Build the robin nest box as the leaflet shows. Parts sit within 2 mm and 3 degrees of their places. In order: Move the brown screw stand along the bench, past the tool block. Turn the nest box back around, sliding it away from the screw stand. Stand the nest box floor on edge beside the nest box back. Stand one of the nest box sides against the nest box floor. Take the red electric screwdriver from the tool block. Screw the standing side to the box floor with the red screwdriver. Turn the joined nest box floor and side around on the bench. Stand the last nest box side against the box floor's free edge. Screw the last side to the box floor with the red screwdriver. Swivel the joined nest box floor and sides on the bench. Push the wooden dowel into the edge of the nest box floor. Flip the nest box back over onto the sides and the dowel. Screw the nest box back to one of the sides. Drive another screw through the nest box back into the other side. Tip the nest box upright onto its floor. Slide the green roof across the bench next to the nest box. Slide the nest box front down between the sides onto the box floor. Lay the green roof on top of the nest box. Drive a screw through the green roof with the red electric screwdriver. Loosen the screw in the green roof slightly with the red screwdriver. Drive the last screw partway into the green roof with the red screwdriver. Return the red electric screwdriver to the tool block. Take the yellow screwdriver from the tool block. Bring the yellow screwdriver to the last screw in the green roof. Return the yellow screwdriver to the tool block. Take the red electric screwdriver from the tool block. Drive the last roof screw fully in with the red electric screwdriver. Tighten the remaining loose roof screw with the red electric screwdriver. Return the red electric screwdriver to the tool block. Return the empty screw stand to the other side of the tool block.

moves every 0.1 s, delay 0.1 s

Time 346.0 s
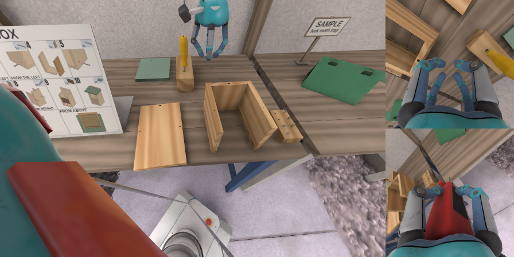C556 R610553243509557582511581442034t500476622i522500622m500523622r475500622e591511130 L513549352500600500400500508026t500520623i520500623m500480623r481500623e443482341 E535555

hold
B499500494
B498500482
L499498499 B498500468
R499498497 B497499456
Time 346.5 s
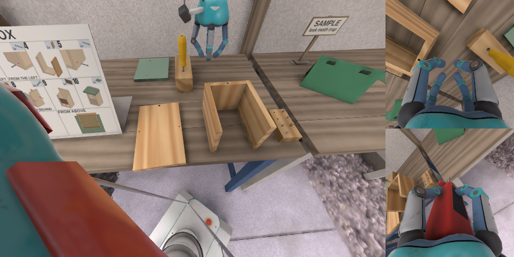C556 R610553243509557581511581442034t500476622i522500622m500523622r475500622e590511128 L513549352500600500400500509026t500520623i520500623m500480623r480500623e444482341 E535555

L501498499 B496498446
R501498499 B495497436
B494496427
R500498499 B494494422
